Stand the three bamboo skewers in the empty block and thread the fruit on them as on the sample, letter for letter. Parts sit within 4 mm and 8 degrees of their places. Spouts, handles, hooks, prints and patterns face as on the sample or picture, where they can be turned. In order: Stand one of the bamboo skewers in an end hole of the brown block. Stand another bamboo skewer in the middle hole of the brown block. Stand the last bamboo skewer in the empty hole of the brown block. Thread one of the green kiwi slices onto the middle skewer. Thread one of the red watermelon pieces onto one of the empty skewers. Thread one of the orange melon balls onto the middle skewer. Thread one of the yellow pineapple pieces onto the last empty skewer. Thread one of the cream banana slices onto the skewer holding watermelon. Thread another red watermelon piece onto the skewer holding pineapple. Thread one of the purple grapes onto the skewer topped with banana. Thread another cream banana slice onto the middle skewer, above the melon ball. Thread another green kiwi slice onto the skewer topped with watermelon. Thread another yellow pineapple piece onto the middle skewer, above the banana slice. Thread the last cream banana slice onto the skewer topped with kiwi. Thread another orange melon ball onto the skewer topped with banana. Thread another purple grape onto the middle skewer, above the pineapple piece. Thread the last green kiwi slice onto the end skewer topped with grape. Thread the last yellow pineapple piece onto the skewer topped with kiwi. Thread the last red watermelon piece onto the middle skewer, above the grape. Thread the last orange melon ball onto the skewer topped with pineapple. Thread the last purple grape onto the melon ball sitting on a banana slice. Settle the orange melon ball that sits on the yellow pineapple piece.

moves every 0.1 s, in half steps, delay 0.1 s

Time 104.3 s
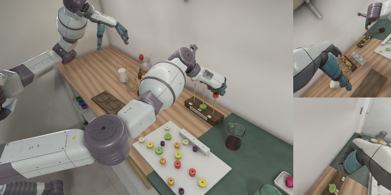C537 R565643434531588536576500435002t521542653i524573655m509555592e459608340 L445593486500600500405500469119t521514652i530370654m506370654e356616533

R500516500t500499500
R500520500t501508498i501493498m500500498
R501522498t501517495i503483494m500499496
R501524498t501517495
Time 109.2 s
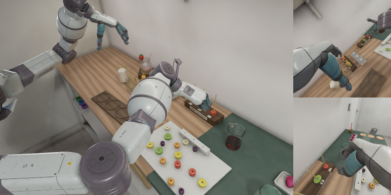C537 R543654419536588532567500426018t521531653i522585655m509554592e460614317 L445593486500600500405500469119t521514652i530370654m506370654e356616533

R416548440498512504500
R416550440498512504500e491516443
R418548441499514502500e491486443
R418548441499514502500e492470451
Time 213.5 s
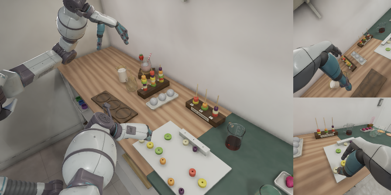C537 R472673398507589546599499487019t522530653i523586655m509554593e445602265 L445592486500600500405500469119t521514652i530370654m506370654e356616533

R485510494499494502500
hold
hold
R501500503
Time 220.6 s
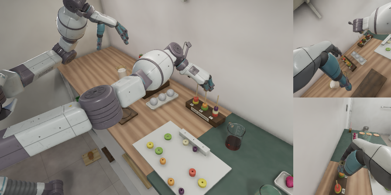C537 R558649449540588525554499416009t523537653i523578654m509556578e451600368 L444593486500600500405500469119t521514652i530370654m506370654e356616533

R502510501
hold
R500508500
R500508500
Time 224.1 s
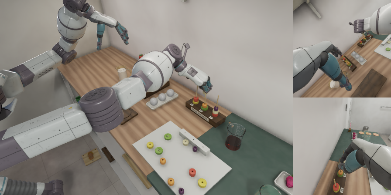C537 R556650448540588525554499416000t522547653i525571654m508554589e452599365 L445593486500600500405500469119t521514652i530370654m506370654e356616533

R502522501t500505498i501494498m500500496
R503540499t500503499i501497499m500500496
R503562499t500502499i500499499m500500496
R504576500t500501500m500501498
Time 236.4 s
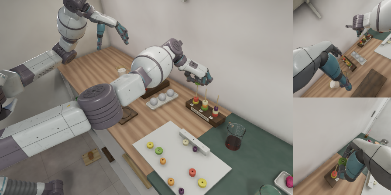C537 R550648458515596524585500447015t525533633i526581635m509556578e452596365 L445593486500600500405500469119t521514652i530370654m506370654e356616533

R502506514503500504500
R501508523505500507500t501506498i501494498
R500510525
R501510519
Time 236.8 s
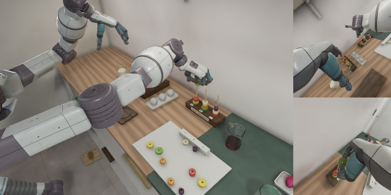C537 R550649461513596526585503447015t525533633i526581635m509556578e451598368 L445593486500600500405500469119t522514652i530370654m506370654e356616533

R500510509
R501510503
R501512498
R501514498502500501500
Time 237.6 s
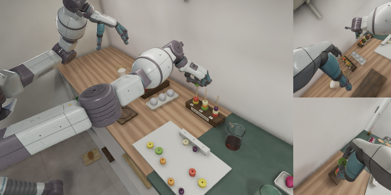C537 R550653463512596527585504447015t526533634i526580634m509556578e450600371 L444592486500600500405500469119t522514652i530370654m506370654e356616533

Rt501513495i502490497
R502510501t501514494i502489496
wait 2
R502512501
R502514501
R502516501
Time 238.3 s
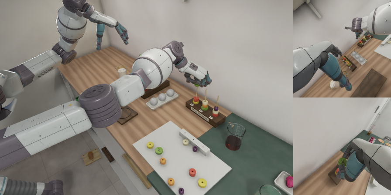C537 R550653463512595527585504447014t525533634i526580634m509556578e450600370 L444592485500600500405500469119t521514652i530370654m506370654e356616533

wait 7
R502516501
hold
hold
hold
hold
R502518501
hold
hold
hold
hold
R504512502i501490497
R504506502
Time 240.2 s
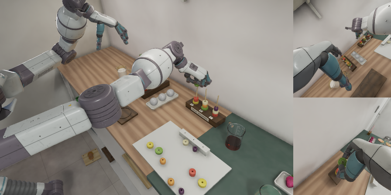C537 R550653463512595527585504447014t526533634i526580634m509556578e450600370 L444592485500600500405500469119t521514652i530370654m506370654e356616533

R502506501501496503500
R500506500502492505500
R500506500503488511500
R497506501506484514500
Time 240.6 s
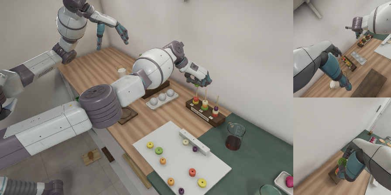C537 R550653463510595528586506449014t526533634i526580634m509556578e450600369 L444593486500600500405500469119t521514652i530370654m506370654e356616533

R497506501508482515500
R498506499508482515500
R498506499507482517500
R498504499508482515500
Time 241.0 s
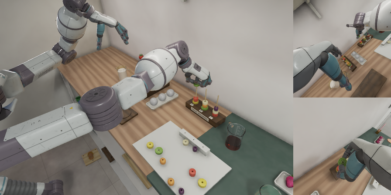C537 R549653463497595532590517460014t526533634i526580634m509556578e451601368 L444592486500600500405500469119t521514652i530370654m506370654e356616533

R497504501507486513500
R500504500504490509500
R500504500
hold
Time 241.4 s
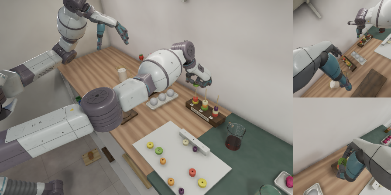C537 R548653463485592535591526470014t526533634i526580634m509556578e451602368 L445593486500600500405500469119t521514652i530370654m506370654e356616533

hold
hold
R500506500
R500510500
R500512500
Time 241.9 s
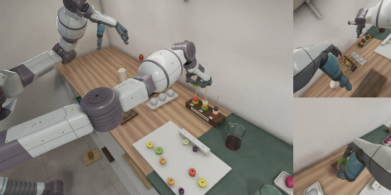C537 R548653463484592536592527470014t526533634i526580634m509556578e451602368 L445592486500600500405500469119t521514652i530370654m506370654e356616533

R502514501
R502512501
R502512501
R500512500t500514493i501490498
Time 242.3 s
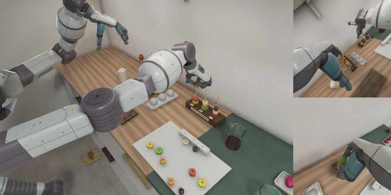C537 R548654463484592536592527470014t526533634i526580634m509556578e451603368 L444592486500600500405500469119t521514652i530370654m506370654e356616533

R500512500
hold
hold
hold
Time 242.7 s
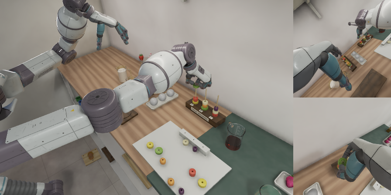C537 R548655463484592536592527470014t525533634i526580635m509556578e451603368 L444592486500600500405500469119t522514652i530370654m506370654e356616533

R502504501t500507497i501495499
R502500501t501500500i500499500
R502498501t500499500i500501500
hold
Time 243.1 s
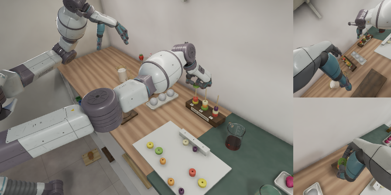C537 R548655464484592536592527470015t525533634i526581635m509556578e451603369 L445593486500600500405500469119t522514652i530370654m506370654e356616533

Rt500499500i500501500
Rt500498500i500501500
R500498500t500494500i499506500m500500501
R500496500t500492500i499509500m500499506
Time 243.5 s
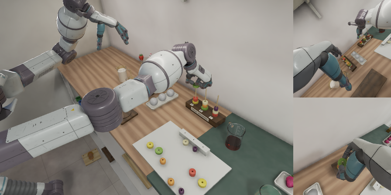C537 R548655463484592536592527470017t525531634i526582635m509556578e451603369 L445593486500600500405500469119t521514652i530370654m506370654e356616533

R500488500t499495500m500499507
R500480500500502500500t499498499m500500507
R500476500499506497500t499501499m500500508
R497482501499514493500m500500507
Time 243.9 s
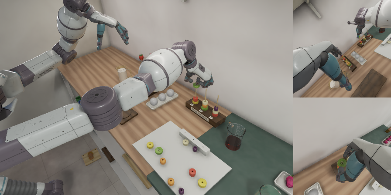C537 R549652463485592536591527469027t525525634i525591635m509555586e451602369 L445593486500600500405500469119t522514652i530370654m506370654e356616533

R497486501499522488500m500499506
R498486499498530486500
R496484500499534484500
R494486503499534484500
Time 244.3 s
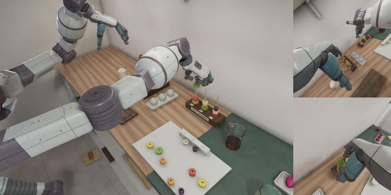C537 R549649463499593537587519454026t524526633i525591635m509554593e452599367 L445593486500600500405500469119t522514652i530370654m506370654e356616533

R495488504499532484500
R495486504498534483500
R496486503498534483500
R496486503498534483500e483500536
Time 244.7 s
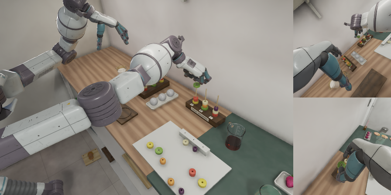C537 R549646464519592534575509434026t524526633i525591635m509554593e450596368 L445593486500600500405500469119t522514652i530370654m506370654e356616533

R496488503498532486500e483514541
R496490503498532486500
R498494504498524487500
R498494504497516492500
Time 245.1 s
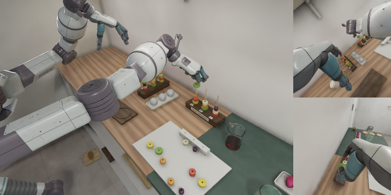C537 R549643464536589528559501419026t524526633i525591635m509554593e447598376 L445593486500600500405500469119t522514652i530370654m506370654e357616532

R500498500499508497500
hold
R500500500
hold
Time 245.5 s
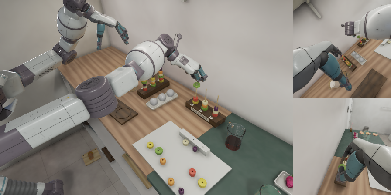C537 R549642464539588525555500416026t524526633i525591635m509554593e445598380 L445593486500600500405500469119t522514652i530370654m506370654e357616533

hold
hold
Rt500499501i499501502
Rt500494509i498509511
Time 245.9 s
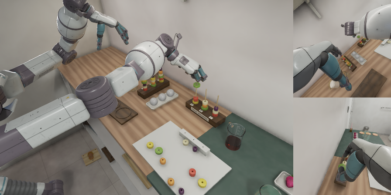C537 R549642464539588525555500416026t524526633i525591635m509554593e445598380 L445593486500600500405500469119t521514652i530370654m506370654e357616533

Rt501480518i497524518
Rt499469518i498531515
Rt500468509i499525506
Rt497479501
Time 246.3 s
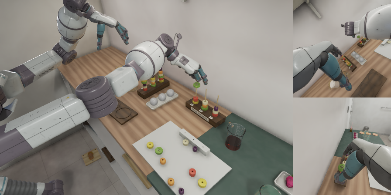C537 R549642464539588525555500416065t524501653i521620654m509554593e445598380 L445593486500600500405500469119t521514652i530370654m506370654e357616532

Ri500506499
hold
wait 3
Rt500508501i500497501
Rt500512502i500494502
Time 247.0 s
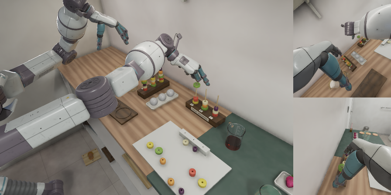C537 R549642464539588525555500416084t522487652i521629653m509554593e445598380 L445593486500600500405500469119t521514652i530370654m506370654e357616533

Rt500514501i500491502
Rt500512500i500490501
Rt500511500i500489500
Rt499510500i500490500
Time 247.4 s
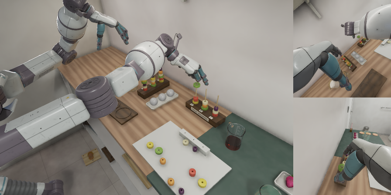C537 R549642464539588525555500416062t522503653i521618655m509554593e445598380 L445593486500600500405500469119t521514652i530370654m506370654e357616533

Rt500511500i500490500
Rt500511500i500490500
Rt500511500i500490500
Rt500509500i500490500
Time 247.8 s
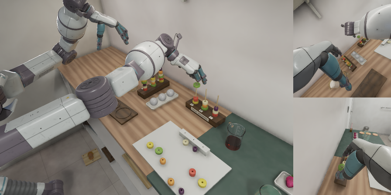C537 R549642464539588525555500416043t522516653i521605655m509554593e445598380 L445593486500600500405500469119t522514652i530370654m506370654e357616533

Rt500508500i500489500
Rt500508500i501489500
Rt500509500i501489500
Rt500509500i501489500
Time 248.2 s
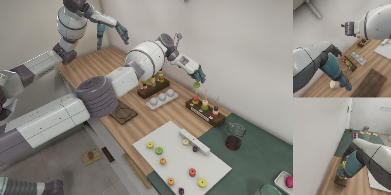C537 R549642464539588525555500416027t522526653i522592655m509554593e445598380 L445593486500600500405500469119t521514652i530370654m506370654e357616533

Rt500509500i501489500
Rt500510500i501489500
Rt500503500i501494500
Rt500503500i501495500
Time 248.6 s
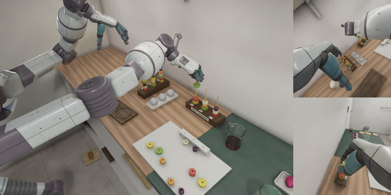C537 R549642464539588525555500416009t522537653i523579655m509554593e445598380 L445593486500600500405500469119t522514652i530370654m506370654e357616533

Rt500501499i500497499
Rt500510497i501490497m500500498
Rt500502500i500499500m500501500
Rt500503499i500497499
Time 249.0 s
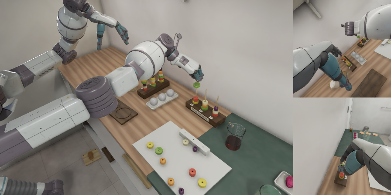C537 R549642464539588525555500416000t522542652i524571653m509554592e445598380 L445593486500600500405500469119t521514652i530370654m506370654e357616533

Rt501509497i501491497m500500497
Rt500499501i500503501m500500501
Rt500503500i500498500m500499499
R501502498t501507498i501494498m500500497
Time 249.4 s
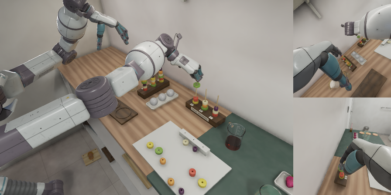C537 R549642464539588525555500416000t522545652i525570653m509554592e445598380 L445593486500600500405500469119t521514652i530370654m506370654e357616533

Rt500496501i499504501m500500501
R498502499500502500500
R498500499
hold
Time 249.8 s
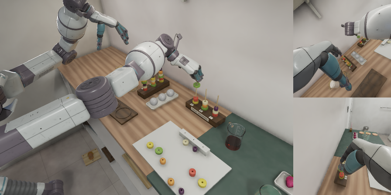C537 R549643464540588525554500416001t522542653i524573655m509554592e445598380 L445593486500600500405500469119t521514652i530370654m506370654e357616533

hold
Ri500501500
R500502500
hold
R498502499
hold
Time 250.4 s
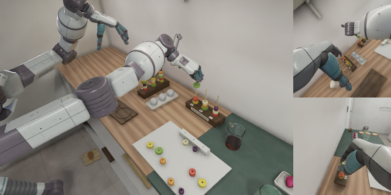C537 R549643464540588525554500416004t522540653i524575655m509554593e445598380 L445593486500600500405500469119t521514652i530370654m506370654e357616533

hold
hold
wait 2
R498502499
hold
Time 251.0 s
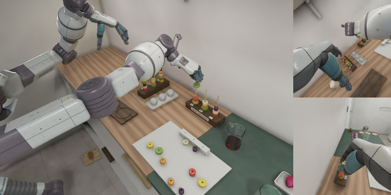C537 R549643464540588525554500416004t522540653i524575655m509554593e445598379 L445593486500600500405500469119t521514652i530370654m506370654e357616533

hold
R501500498
hold
hold
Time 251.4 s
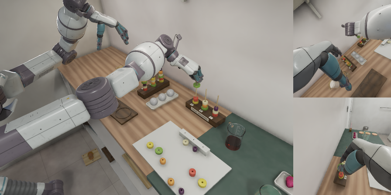C537 R548643463540588525554500416004t522540653i524575655m509554593e446598379 L445593486500600500405500469119t521514652i530370654m506370654e357616533

hold
R498502499
R498504499
R500512500
R500518500
R500520500
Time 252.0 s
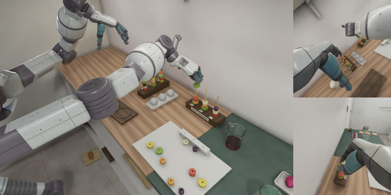C537 R548645463540588525554500416004t522540653i524575655m509554593e446599378 L445593486500600500405500469119t522514652i530370654m506370654e356616532

R500516500
R501512498
R500512500
R500516500
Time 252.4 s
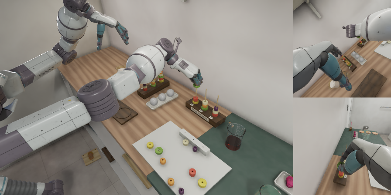C537 R548648463540588525554500416004t522540653i524575655m509554593e446600378 L445593486500600500405500469119t521514652i530370654m506370654e357616533

R500522500e504522502
R501524498t499500500e504528500
R503526499
hold
